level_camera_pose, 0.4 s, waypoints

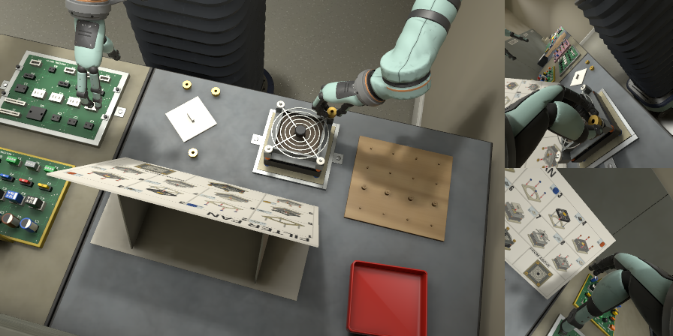R -251 688 459, 0 100 0, -25 0 -97, 81, tips 13 -10 103, 18 89 104, 3 90 105. L 157 834 481, 1 100 1, 99 -1 -16, 13, tips 12 -26 105, 20 -51 105, 5 -52 105. Base. Camera 933, 0 92 39, 100 0 0
R437672365500600500475500403081t500500500i500500500m500500500 L539709370501600501599499484013t500500500i500500500m500500500 B500500500

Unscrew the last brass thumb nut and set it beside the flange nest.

L539709370501600501580499560000t502486495i499506498m500505498
